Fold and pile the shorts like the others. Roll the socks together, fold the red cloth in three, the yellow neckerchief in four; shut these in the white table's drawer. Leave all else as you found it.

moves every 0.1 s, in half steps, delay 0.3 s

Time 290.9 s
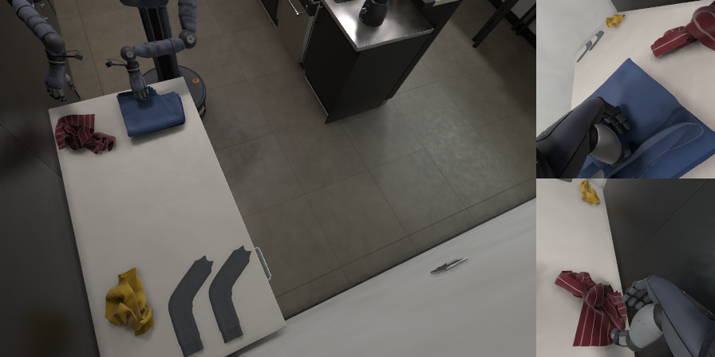C564 R309810492500600500480500402049t515515624i521579625m504579625r487579622l472582609e260760577 L372851526500600500468500595019t515470624i521436625m504436625r487435622l473433610e433809592

L487500530e499504504
L487500530
L487502530
L485500530e497504504
L485500530e503494494
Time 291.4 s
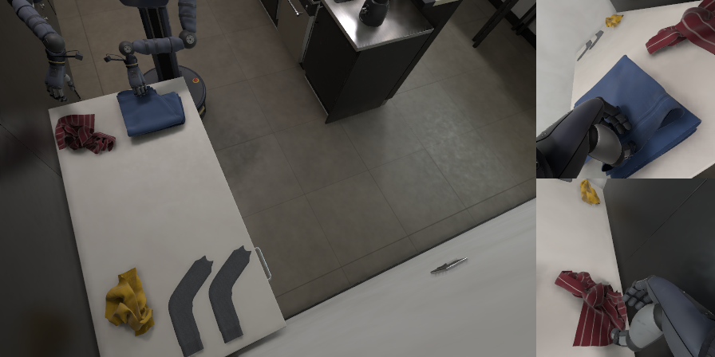C564 R309810492500600500480500402049t515515624i521579625m504579625r487579622l472582609e260760577 L368851535500600500468500595019t515470624i521436625m504436625r487435622l473433610e433812595

L487500530e503494492
L489500531
L490500527
L488500524e496498499
L491500519e501492492
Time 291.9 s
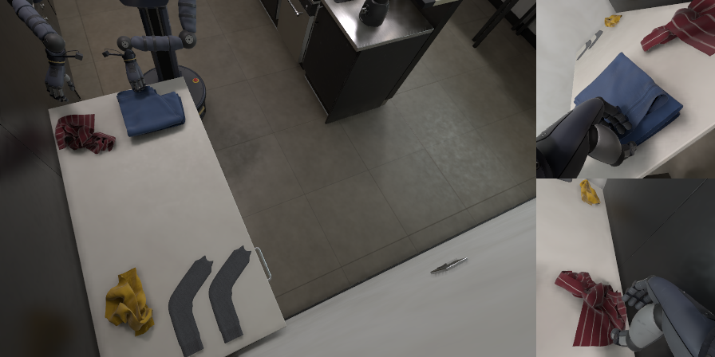C564 R309810492500600500480500402049t515515624i521579625m504579625r487579622l472582609e260760577 L365851543500600500468500595020t515470624i521436625m504436625r487435622l473433610e433812595

L494500513e502490490
L499496508t500501500i500499500m500499500r500499500e503492492
R500500500 L503490507
L509482505t500503500i500498500m500498500r500498500l500498500
L515472506
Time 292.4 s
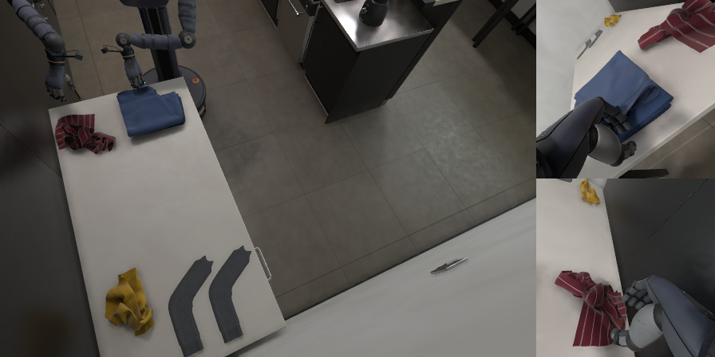C564 R309810492500600500480500402049t515515624i521579625m504579625r487579622l472582609e260760577 L363851548500600500468500595020t515471624i521436625m504436625r487435622l473433610e432811594

L519464507t501504500i500496500m500496500r500496500l499496500
L523456508
L523452510t500504500i500495500m500495500r500495500l500495500
L522450512t500503500
L523454510t500504500i500496500m500496500r500496500l500496500e518486489
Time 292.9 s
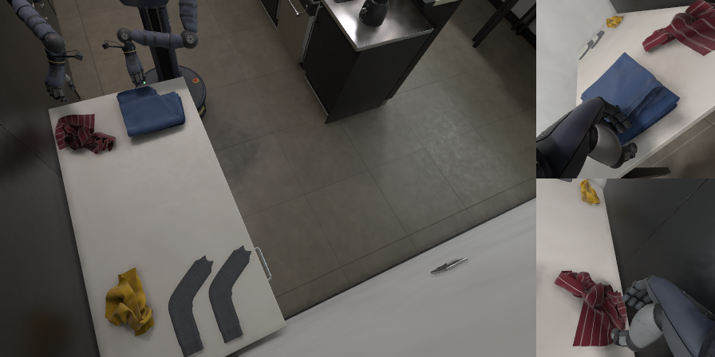C564 R309810492500600500480500402049t515515624i521579625m504579625r487579622l472582609e260760577 L366844549500600500468500595027t515474624i521432625m504432625r487432622l473430610e435810593

L519460509
L515470506t500503500i500498500m500498500l500498500
L511478506
L508486503
hold
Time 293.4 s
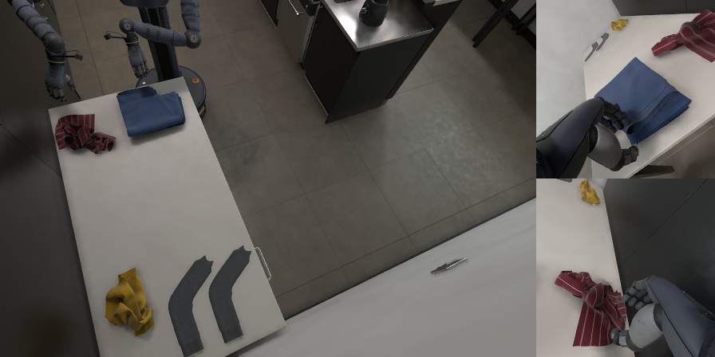C564 R309810492500600500480500402049t515515624i521579625m504579625r487579622l472582609e260760577 L371832552500600500468500595038t515479624i521427625m504427625r487426622l472424610e440807591

hold
L500500500
hold
R500506502 L504498501m500499500r500499500l500499500
R500516502500504500500 L510492502500502500500
R502530502500508500500 L518488501500504502500t500501500i500499500
R503542505500510500500 L524482500500506502500
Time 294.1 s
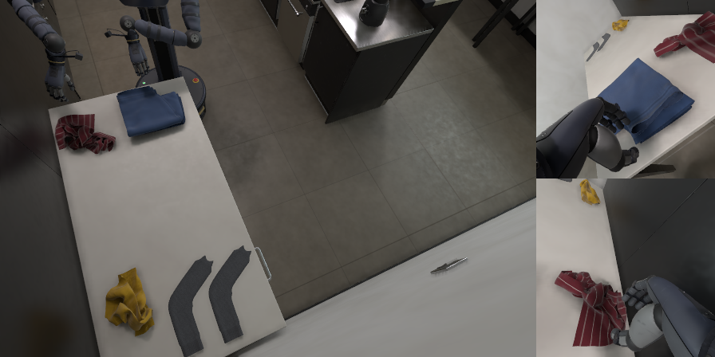C564 R309810492500600500480500402049t515515624i521579625m504579625r487579622l472582609e260760577 L373830552500600500468500595040t515481624i521426625m504426625r487426622l473424610e440807590

R501556504500512502500i500499500l500499500 L534478501500506502500t500502500i500498500m500499500r501499500l500499500
R501566506498516502500 L542472502498506502500
R501570506498516500500t500501500m500499500r500499500 L548472503498508502500t500502500i500498500m500498500r500498500l500498500
R501570506500516500500 L550472504500508502500i500499500e558486505
R501566504500514500500t500503500i500499500l500499500 L552472506499508504500t500502500i500499500m500498500r500498500l500498500
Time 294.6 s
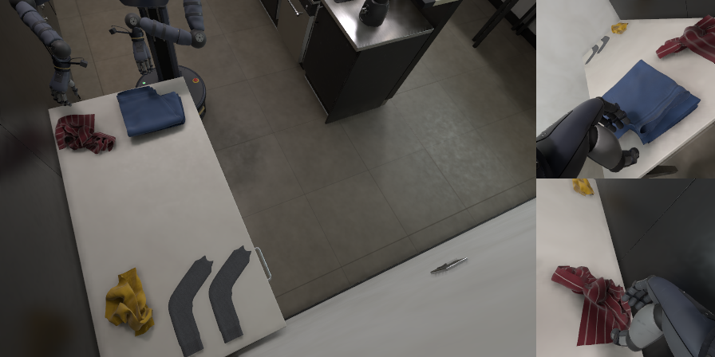C564 R309821493500600499472499404049t515515624i521579625m504579625r487579622l472581609e261763576 L379826553499600499472500596042t515482624i521424625m504425625r488424622l473422610e446806591

R503562505498512500500t500501500e515522492 L552472506497508504500i500499500
R501558504498510502500t500503500i500499500m500499500r500499500 L554472506497508504500i500498500m500498500r500498500l500498500
R501556504500508502500t500499500 L554474506497508504500m500499500
R499554504500506500500t499500500i500499500l500499500 L554474506499508504500t500502500i500498500m500498500r500498500l500498500
R500550502t500499500 L555476509499508506500m500499500
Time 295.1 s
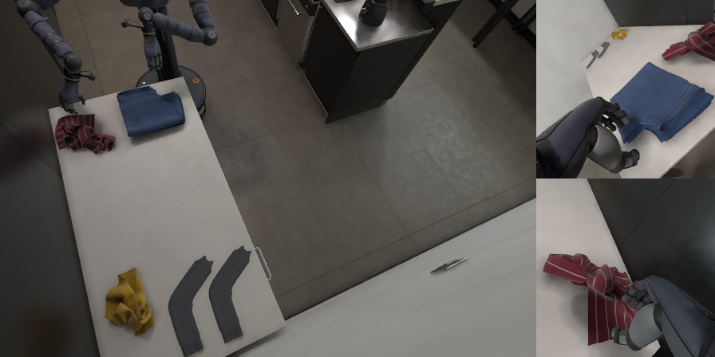C564 R310839494500600498459499409046t515517624i521578625m504578625r487578622l472580609e265771575 L393818554496600498479501598047t515484624i521423625m504422625r488422622l473420610e461803593

R500546500500502500500 L557476509497508506500t501503500i500498500m500498500r500497500l500498500
R502544500 L557476509497508506500i500498500r500498500
R502540500 L559476509497506506500t500503500i500497500m500497500r500497500l500497500e568472545
R500538500 L561478510497506506500
R500532500 L557480511495506505500t500503500i500497500m500497500r500497500l500498500
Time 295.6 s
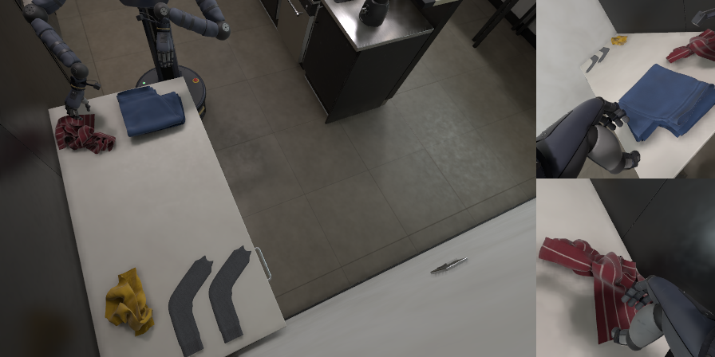C564 R310852494499600499456498410046t515517624i521577625m504577625r487578622l472579609e269777574 L407811556491599496487503599052t515487624i521420625m504420625r488419622l473417610e477799602

R500526502e507506497 L549484510497506506500
R500518500 L539486508497504504500l500499500
R500512500 L527490506497504504500
R498508500 L518494503
hold
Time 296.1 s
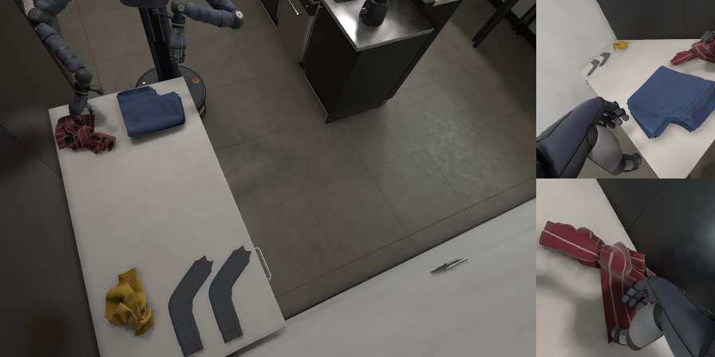C564 R310861495499600499456498410046t515517624i521577625m504577625r487578622l472579609e271781573 L422806558486599494492505600059t515490624i521416625m504416625r488416622l473414610e494792615

hold
hold
Rt500501500
hold
hold
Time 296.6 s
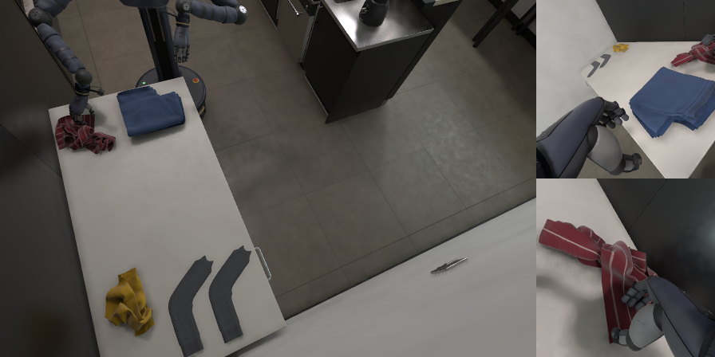C564 R310862494500600499456499410046t515516624i521577625m504577625r487578622l472579609e272782573 L425805559484598493493506600059t515490624i521416625m504416625r488415622l473413610e498789621

Rt499501500 L500502498
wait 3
Rt500504500i500498500m500499500r500494500l500494500
Rt501513498i500494499m500497499
Rt500503500i500499500m500499500
Rt501514497i500493499m500495499r500497500l500497500
R500504500498500502500t500499501i500498501m500498501r500499500l501500500
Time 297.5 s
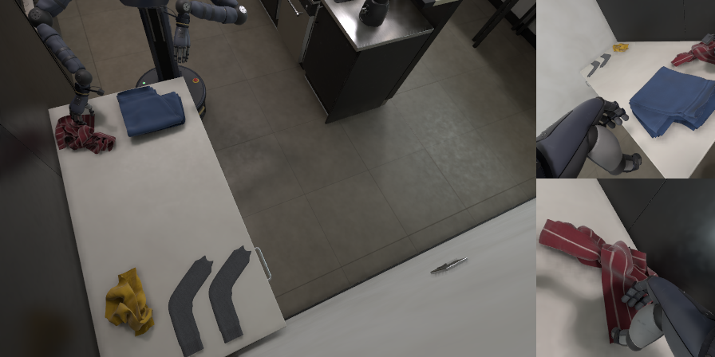C564 R310862494500600499456499410045t515516624i521576625m504577625r487576622l472578609e272782573 L425805559484598493493506600059t515490624i521416625m504416625r488415622l473413610e498789621

Rt500501500i500499500m500499500r500498500l500498500
Rt501514497i500492498m500496499r500497500l500497500
Rt503530489i500482495m501490497r500496500l500496500
Rt504537483i500479494m501488497
Rt499489504i500502502m500498501r500497500l500497500
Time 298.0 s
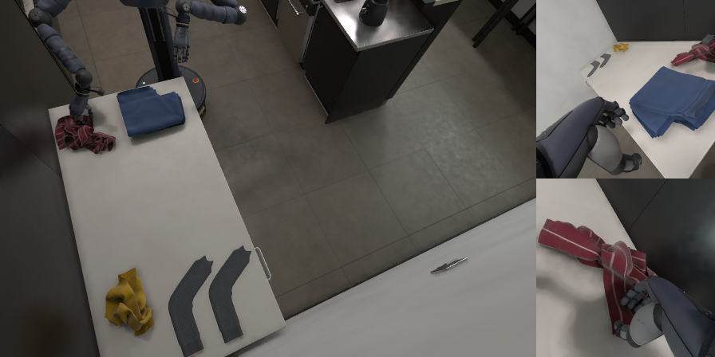C564 R310862494499600498456497410030t515527623i521571625m504573625r487571622l473573609e272782573 L425805559484598493493506600059t515490624i521416625m504416625r488415622l473413610e498789621

Rt498483507i500506502m500504502r500496500l500497500
R500500502498500500500t500498502i499496499m500499500r500495500l500495500
Rt503523490i499487496m500493498
R500502500t504532483i499482493m500490497
Rt504527485i500484494m500491498r500498500l500498500
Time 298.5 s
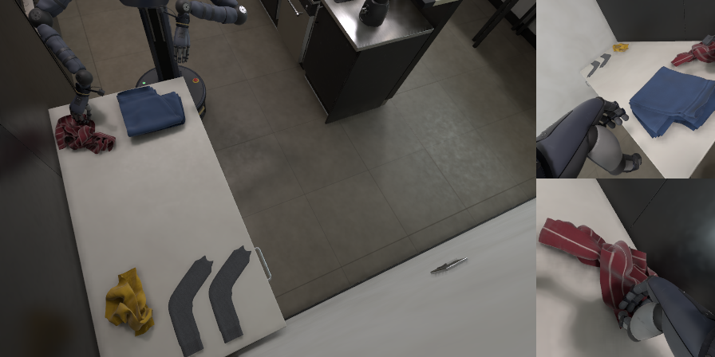C564 R310863494499600498456497410011t516538622i521562624m504566624r487565622l472567609e272782573 L425805559484598493493506600059t515490624i521416625m504416625r488415622l473413610e498789621

R500500500500500502500l500498500
R500500500498500502500t504525485i500482493m500492497r500498500l500498500
Rt504526485i498480492m500490496r500497500l500497500
Ri497479492
Rt504526484i498478491m501489496r500498500l500498500
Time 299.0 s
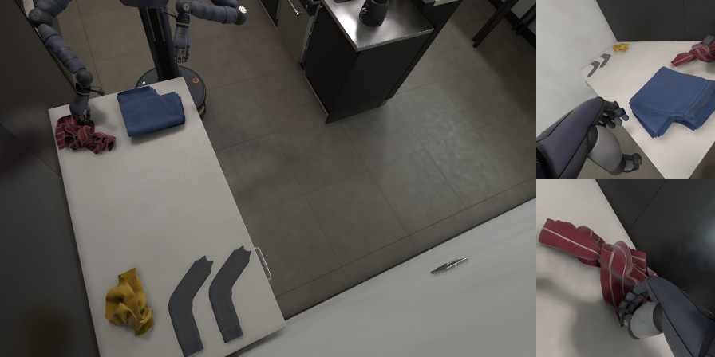C564 R310863494498600497456496410000t516547619i522560624m504562624r487561622l472563609e272782573 L425805559484598493493506600059t515490624i521416625m504416625r487415622l473413610e498789621

Rr500498500l500498500
Ri500476490m501488495
Rt503526484i495478491r500498500
Rl500499500
hold
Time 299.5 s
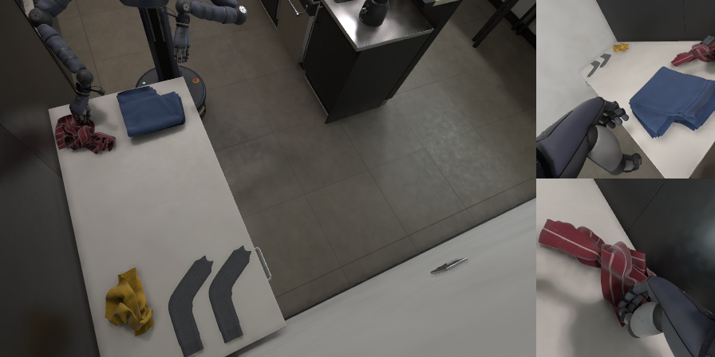C564 R310862494498600496456495410000t517549619i525559625m504562625r487557622l472559609e272782574 L425805559484598493493506600059t515490624i521416625m504416625r488415622l473413610e498789621

Rt504526484i494479490m501487495r500499500l501498500
hold
hold
Ri492480491m500486494r500499500
Rt504526483i491480491
hold
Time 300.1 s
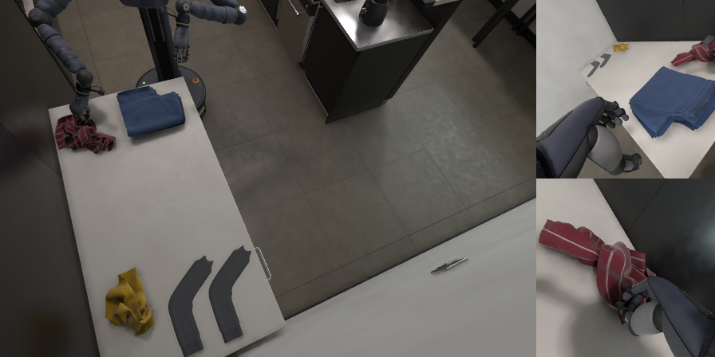C564 R310862494498600496456495411000t517551619i528557625m504562626r487555622l473556609e272782574 L425805559484598493493506600059t515490624i521416625m504416625r487415622l473413610e498789621

Ri493479490r500499500l500499500
hold
hold
Ri498477489
Rm502486494
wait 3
R500494500
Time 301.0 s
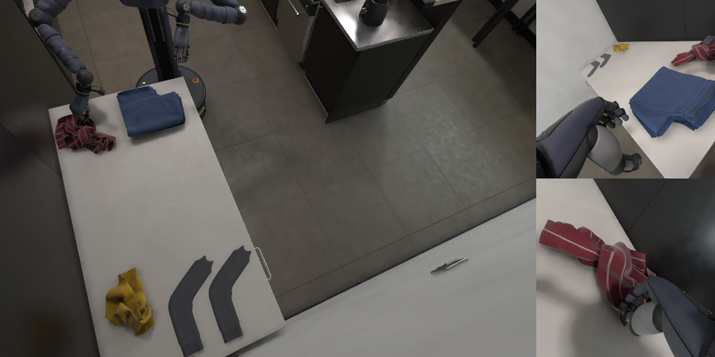C564 R310862494498600496456495410000t512551619i520558625m504561625r487553622l473555609e272782574 L425805559484598493493506600059t515490624i521416625m504416625r488415622l473413610e498789621

R500482500
R500466500500500498500
R502454500
R502440500498500498500
R502432500499500496500
R500428500499498496500e479466505
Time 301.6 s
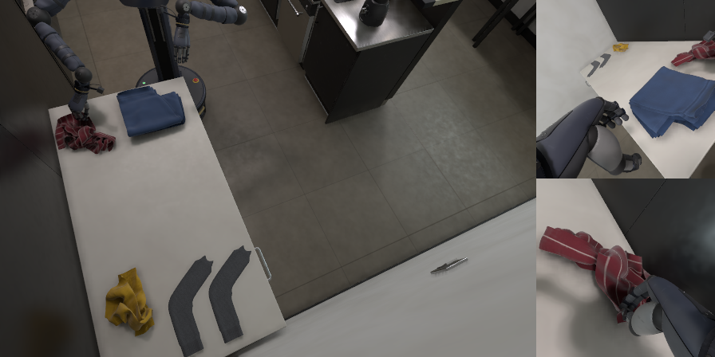C564 R310857494499600496456496411000t512551619i520558625m504561626r487553622l473555609e270781574 L425805559484599493493506600059t515490624i521416625m504416625r487415622l473413610e498789621

R502428500497498495500e479464505
R502428500493496495500 L500500500
R502430500491496495500
R502428500487494494500
R502430500484492496500
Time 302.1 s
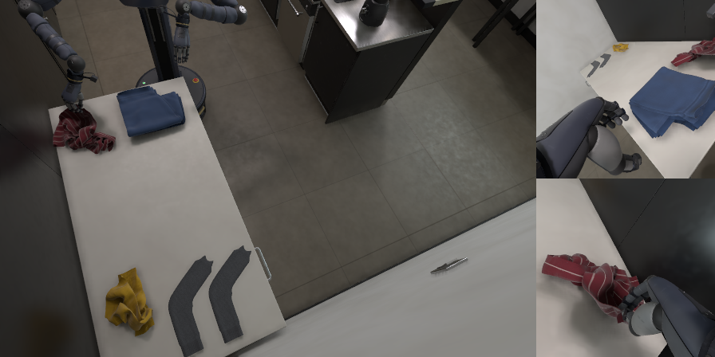C564 R311839494502600493456495410000t512551619i520558625m504561626r487553622l473555609e265773575 L425805559484598493493506600059t515490624i521416625m504416625r488415622l473413610e498789621

R502430500483490495500
R504430501481490493500
R504428501481490493500e474472524
R504430501481490495500
R504430503478490497500
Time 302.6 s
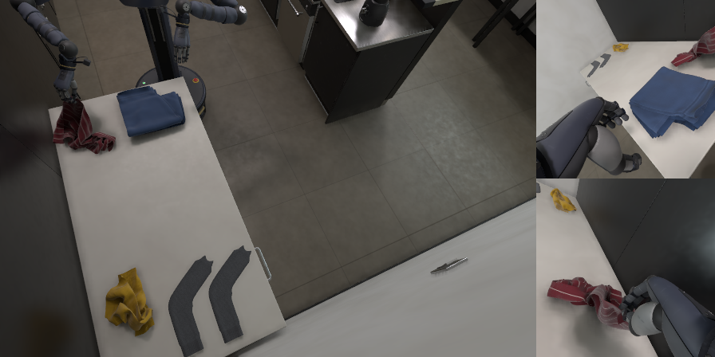C564 R311820494508598480462484409000t512551619i520558625m504561626r487553622l473555609e258767580 L425805559484598493493506600059t515490624i521416625m504416625r488415622l473413610e498789621

R502430502478490497500
R502430502480490499500
R503430505480490499500
R503430505480492501500
R503430505478492501500
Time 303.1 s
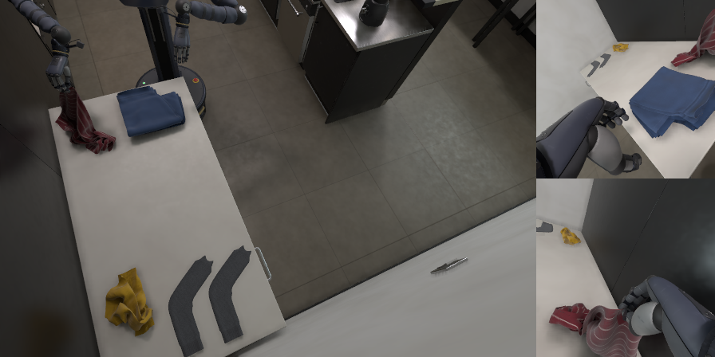C564 R312799494515591461471467410000t512551619i520558625m504561626r487553622l473555609e251761588 L425805559484598493493506600059t515490624i521416625m504416625r488415622l473413610e498789621

R503430505478492501500
R503430505475492502500
R503430505475492502500
R505432505475492502500
R505432505475492502500
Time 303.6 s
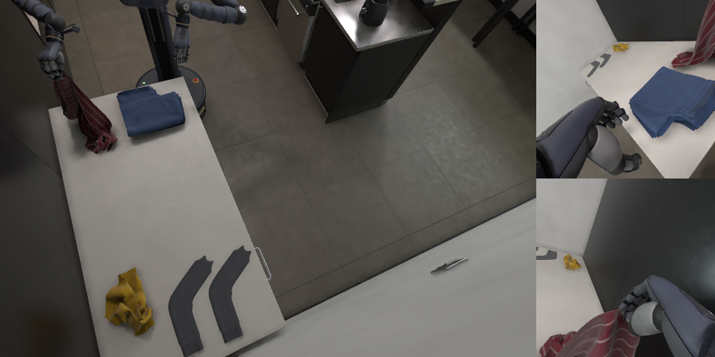C564 R313782494517583447477451416000t512551619i520558625m504561626r487553622l473555609e249758592 L425805559484598493493506600059t515490624i521416625m504416625r487415622l473413610e498789621

R505432505475492502500e492484513
R505432507475492502500
R505430507475494502500
R505432505477494503500
R505432505479496503500t508527483
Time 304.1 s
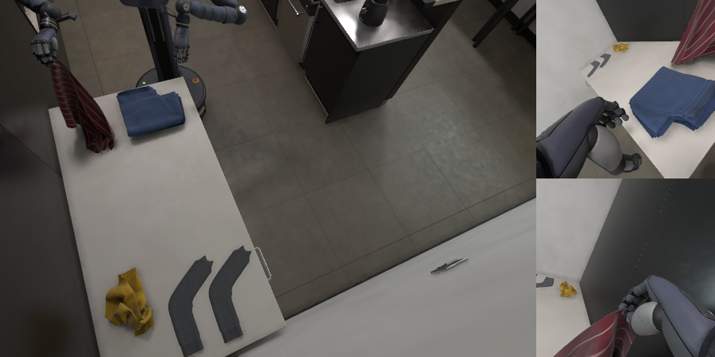C564 R315763495519569430484432428000t512551619i520558625m504561626r487553622l473555609e246756596 L425805559484599493493506600059t515490624i521416625m504416625r488415622l473413610e498789621

R505432505479496503500
R507430505479496503500
R507430505479496505500
R507430507481498505500
R507432507481498505500
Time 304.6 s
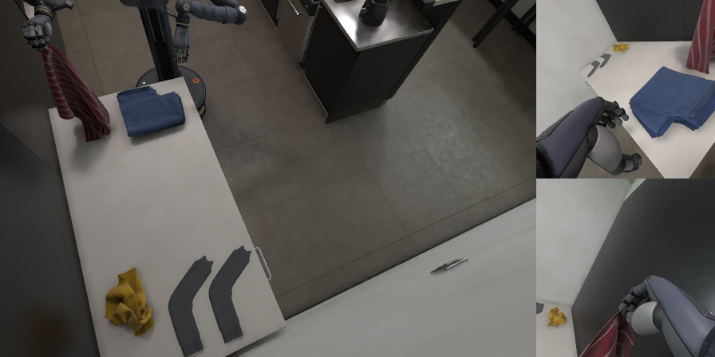C564 R316742496521553418489418444000t512551619i520558625m504561626r487553622l473555609e246754597 L425805559484598493493506600059t515490624i521416625m504416625r488415622l473413610e498789621

R509432507481498505500
R509432507481500505500e504488488
R509430509481500505500
R509432509481500505500
R508432511481502507500
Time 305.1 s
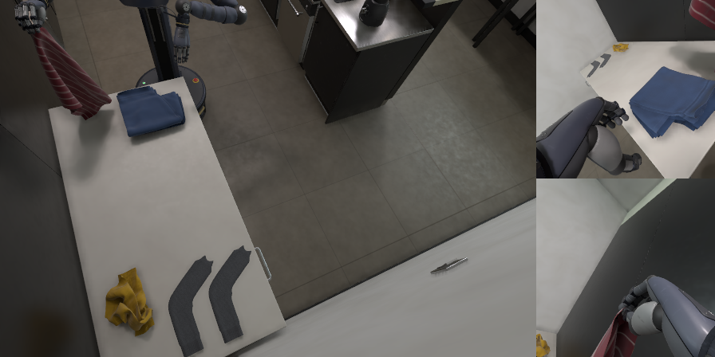C564 R318723497520539410495409459000t512551619i520558625m504561626r487553622l473555609e247752595 L425805559484599493493506600059t515490624i521416625m504416625r488415622l473413610e498789621

R509432509481502507500
R509432509481502505500
R509440509485502506500
R507452509487502506500
R505462507489502504500e505488493
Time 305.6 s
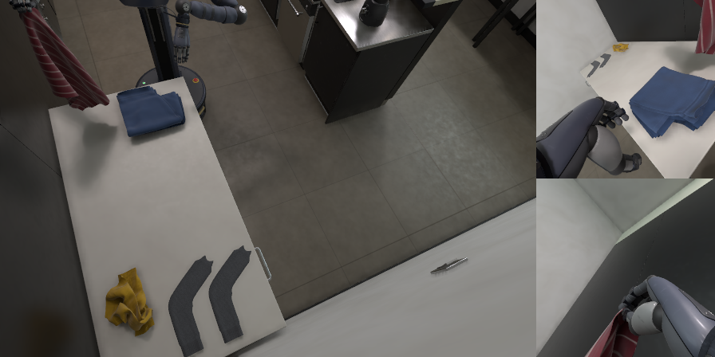C564 R320706499517526405499404474000t512551619i520558625m504561626r487553622l473555609e248750592 L425805559484599493493506600059t515490624i521416625m504416625r488415622l473413610e498789621

R503474505493502503500
R502486502
R500496500498500500500
R500500500
hold
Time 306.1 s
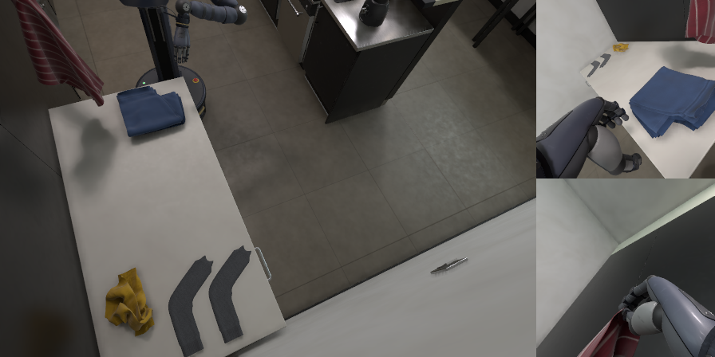C564 R322696501515518403503402482000t512551619i520558625m504561626r487553622l473555609e251747588 L425805559484599493493506600059t515490624i521416625m504416625r487415622l473413610e498789621

hold
hold
E489488
E467463
E442434
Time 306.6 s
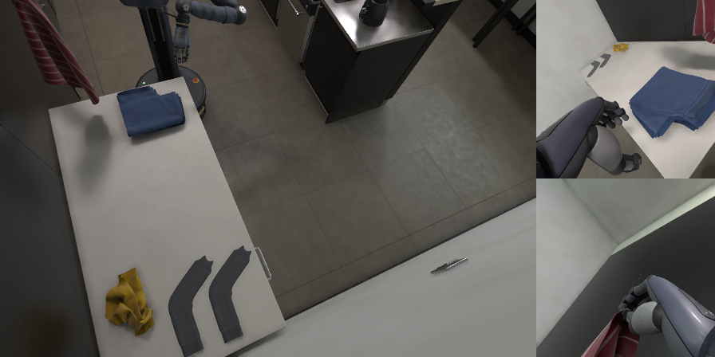C564 R322696501515517403503401483000t512551619i520558625m504561626r487553622l473555609e251747588 L425805559484598493493506600059t515490624i521416625m504416625r487415622l473413610e498789621

E427417
E432422
E454447
hold
hold
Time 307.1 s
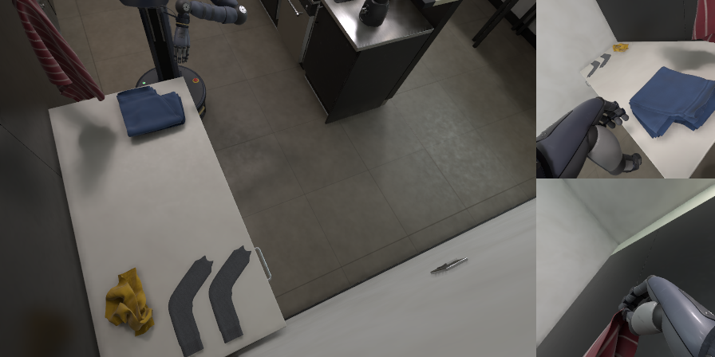C564 R322696501515517403503401483000t512551619i520558625m504561626r487553622l473555609e251747588 L425805559484598493493506600059t515490624i521416625m504416625r488415622l473413610e498789621

hold
hold
hold
hold
hold
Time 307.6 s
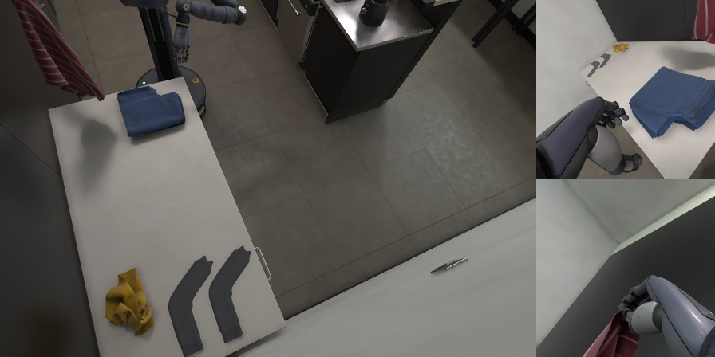C564 R322696501515517403503401483000t512551619i520558625m504561626r487553622l473555609e251747588 L425805559484598493493506600059t515490624i521416625m504416625r488415622l473413610e498789621

hold
hold
hold
hold
hold
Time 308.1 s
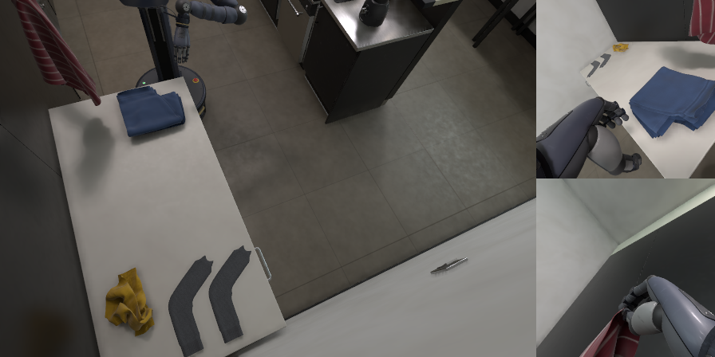C564 R322696501515517403503401483000t512551619i520558625m504561626r487553622l473555609e251747588 L425805559484598493493506600059t515490624i521416625m504416625r487415622l473413610e498789621

hold
hold
hold
hold
hold
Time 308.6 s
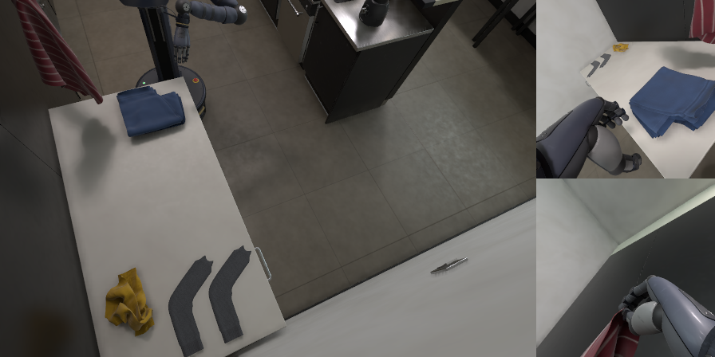C564 R322696501515517403503401483000t512551619i520558625m504561626r487553622l473555609e251747588 L425805559484598493493506600059t515490624i521416625m504416625r488415622l473413610e498789621

hold
hold
hold
hold
hold
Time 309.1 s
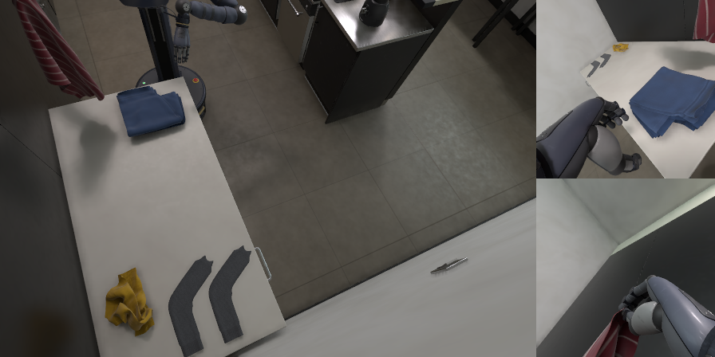C564 R322696501515517403503401483000t512551619i520558625m504561626r487553622l473555609e251747588 L425805559484598493493506600059t515490624i521416625m504416625r488415622l473413610e498789621

hold
hold
hold
hold
hold
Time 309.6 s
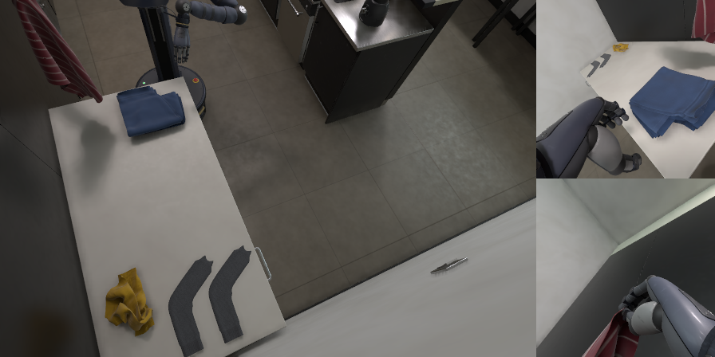C564 R322696501515517403503401483000t512551619i520558625m504561626r487553622l473555609e251747588 L425805559484598493493506600059t515490624i521416625m504416625r487415622l473413610e498789621

hold
hold
hold
hold
hold
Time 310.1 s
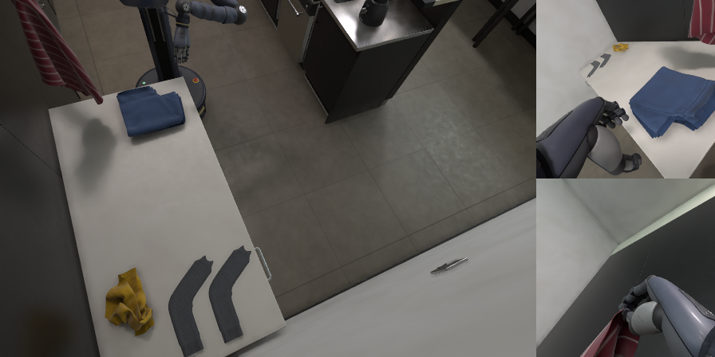C564 R322696501515517403503401483000t512551619i520558625m504561626r487553622l473555609e251747588 L425805559484598493493506600059t515490624i521416625m504416625r487415622l473413610e498789621

hold
hold
hold
hold
hold
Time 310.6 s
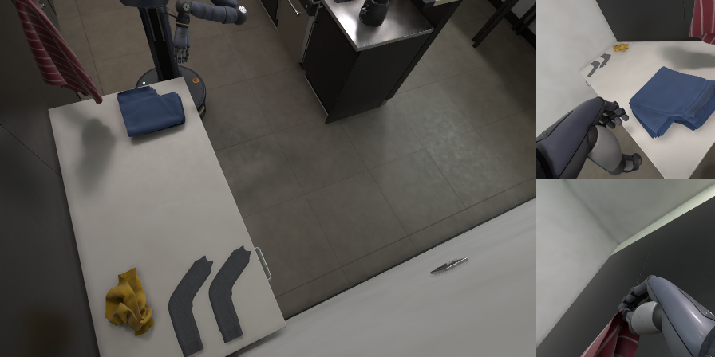C564 R322696501515517403503401483000t512551619i520558625m504561626r487553622l473555609e251747588 L425805559484598493493506600059t515490624i521416625m504416625r487415622l473413610e498789621

hold
hold
hold
hold
hold
